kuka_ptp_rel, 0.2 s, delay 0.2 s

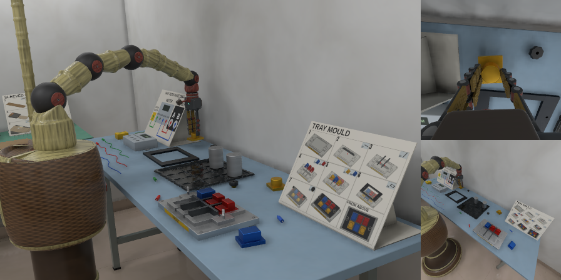R joints -30 62 12 40 0 65 18, 747 415 887, 0 1 -100, 20 -98 -1, 40. Torso joints 252. Base. Camera -10 -1777 1376, 35 91 -23, 93 -37 -7

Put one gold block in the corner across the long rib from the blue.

PTP_REL {A1 2.30, A2 -8.82, A3 3.73, A4 8.50, A5 -0.11, A6 -3.38, A7 -2.04}
GRIP(30.3)
